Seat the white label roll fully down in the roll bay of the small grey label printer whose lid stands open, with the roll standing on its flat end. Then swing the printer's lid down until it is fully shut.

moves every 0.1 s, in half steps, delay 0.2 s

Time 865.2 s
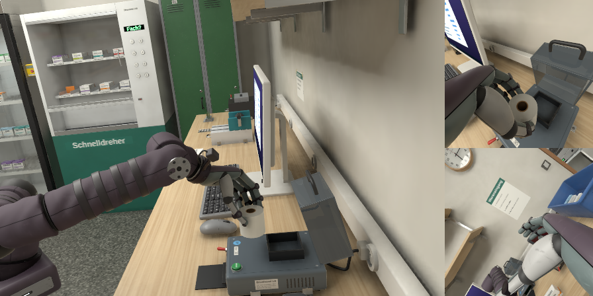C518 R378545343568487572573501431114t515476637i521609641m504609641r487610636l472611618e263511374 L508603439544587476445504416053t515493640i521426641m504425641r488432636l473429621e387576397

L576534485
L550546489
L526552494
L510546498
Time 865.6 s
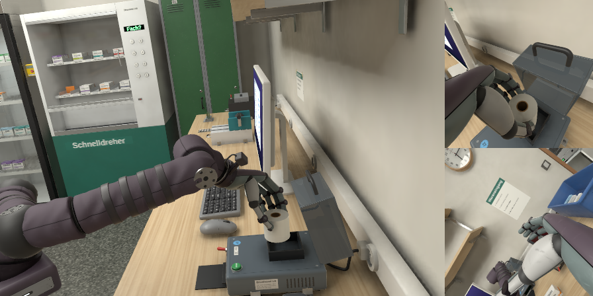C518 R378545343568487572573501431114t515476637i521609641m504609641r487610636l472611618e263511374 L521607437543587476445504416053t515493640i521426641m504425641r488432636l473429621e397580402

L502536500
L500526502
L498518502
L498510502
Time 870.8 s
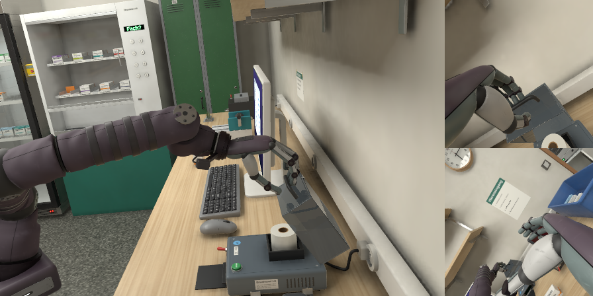C518 R378545343568487572573501431114t515476637i521609641m504609641r487610636l472611618e263511374 L520586435553584498416554504022t515476640i521439641m504439641r488438636l473436621e386550406

L394572508r500501500e425518459
L402582508i500502499e435534457
L416588506
L428586505
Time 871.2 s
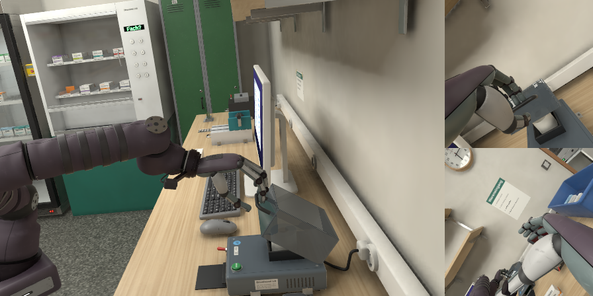C518 R378545343568487572573501431114t515476637i521609641m504609641r487610636l472611618e263511374 L503597435553585498415553504022t515476640i521439641m504439641r487439636l473436621e373552400

L448576505
L464560505
L478542504
L486530502
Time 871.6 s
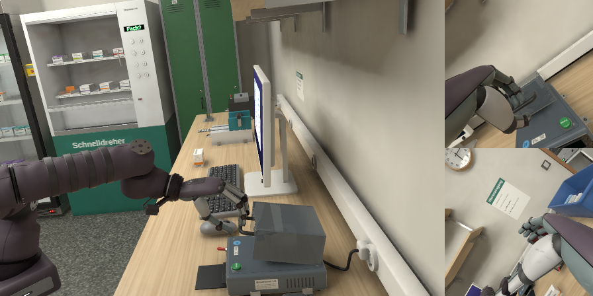C518 R378545343568487572573501431114t515476637i521609641m504609641r487610636l472611618e263511374 L494609436553585498415553504022t515476640i521440640m504440640r488439636l473436621e368559395

L490520502
L494514502
L496508502i500500501
L496506502
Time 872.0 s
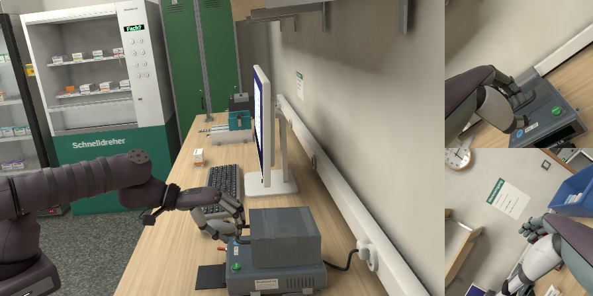C518 R378545343568487572573501431114t515476637i521609641m504609641r487610636l472611618e263511374 L492613436553585498415553504021t515476640i521440640m504440640r488439636l473436621e367562393

L496506502
L496506502i500499500
L498508502
L498508502
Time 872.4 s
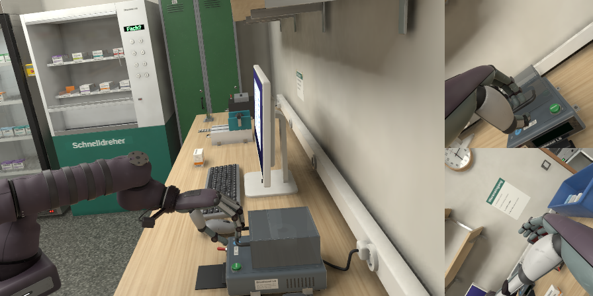C518 R378545343568487572573501431114t515476637i521609641m504609641r487610636l472611618e263511374 L492614436553585498415553504022t515476640i521440641m504440640r488439636l473436621e367563393

L496508502
L496508502
Li500501499m500501500
hold
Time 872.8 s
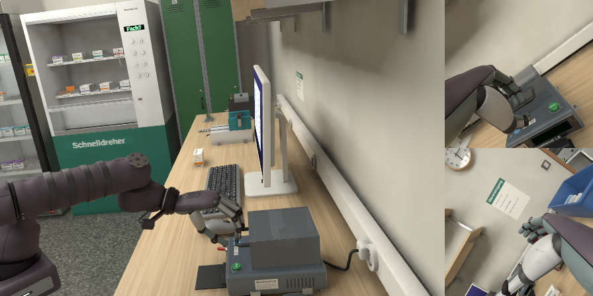C518 R378545343568487572573501431114t515476637i521609641m504609641r487610636l472611618e263511374 L491615436553585498415553504023t515476640i521438641m504438641r488439636l473436621e367564393

hold
L492488504t500501500r500499500l500499500
L482466504t500503500i500499500m500500499r500497500l500497500
L466440505
L452418505t500505500i500495500m500496500r500495500l500496500
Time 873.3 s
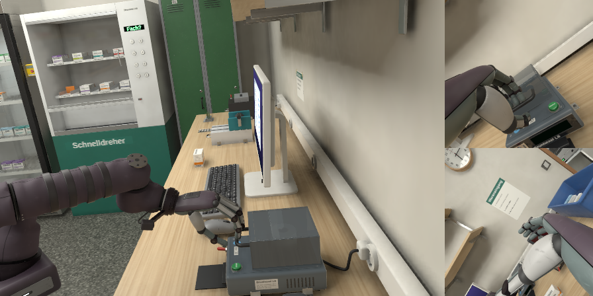C518 R378545343568487572573501431114t515476637i521609641m504609641r487610636l472611618e263511374 L491615436553585498415553504024t515477640i521439640m504437641r488439636l473436621e366563393

L436410505498500502500
L424408505500500504500t500505499i500495500m500495500r500495500l500496500
L418412506m500497500l500497500
L418418508500500506500t500503500i500497500m500496500r500497500l500497500
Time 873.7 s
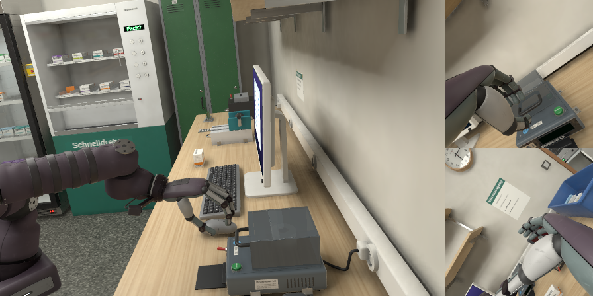C518 R378545343568487572573501431114t515476637i521609641m504609641r487610636l472611618e263511374 L483603436553585497415553504032t515482640i521434640m504435640r488433636l473431621e356553396

L428430505l500498500
L442446505
L464464505
hold
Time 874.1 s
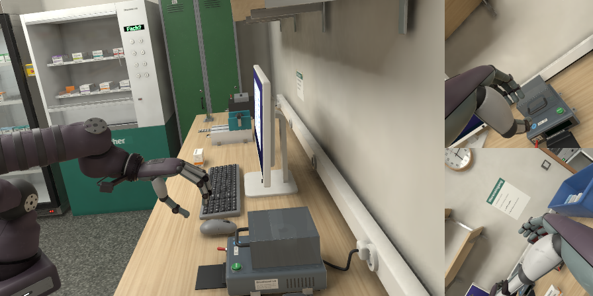C518 R378545343568487572573501431114t515476637i521609641m504609641r487610636l472611618e263511374 L471590437551586497414551504040t515485640i521431640m504430640r488430636l473428621e342545400

hold
hold
hold
hold
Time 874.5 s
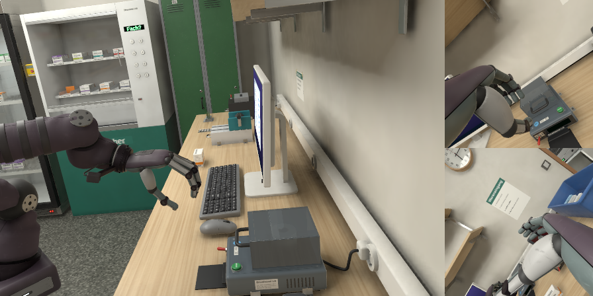C518 R378545343568487572573501431114t515476637i521609641m504609641r487610636l472611618e263511374 L468587437550586498414550504040t515485640i521431640m504430640r488430636l473428621e339544401

hold
hold
hold
hold
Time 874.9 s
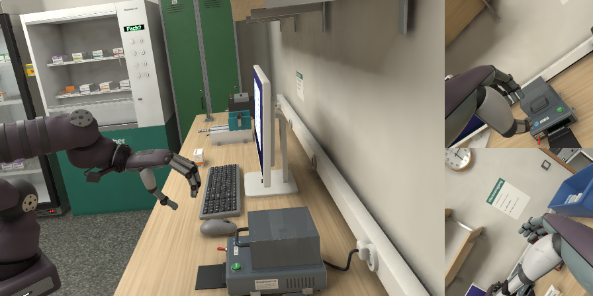C518 R378545343568487572573501431114t515476637i521609641m504609641r487610636l472611618e263511374 L468587437550586498414550504040t515485640i521431640m504430640r488430636l473428621e339544401

hold
hold
hold
hold
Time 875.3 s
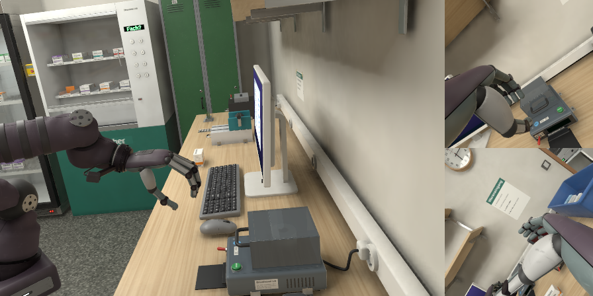C518 R378545343568487572573501431114t515476637i521609641m504609641r487610636l472611618e263511374 L468587437550586498414550504040t515485640i521431640m504430640r488430636l473428621e339544401

done
